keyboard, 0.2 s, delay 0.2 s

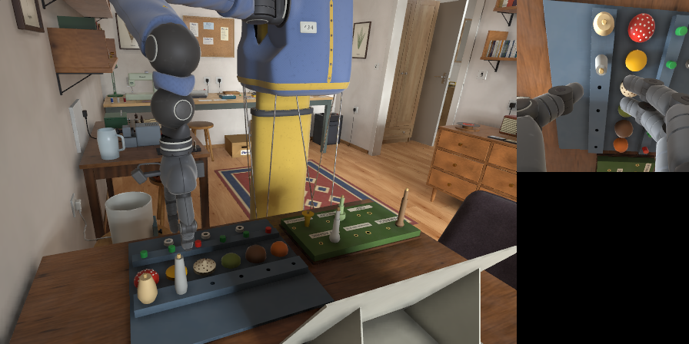R -148 362 570, 1 100 2, -38 -1 93, 48, tips 0 -36 177, 15 35 178, -15 34 178. Base. Camera 1293, 1 36 93, 100 -3 0

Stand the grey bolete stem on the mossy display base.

> a2 f6 s1
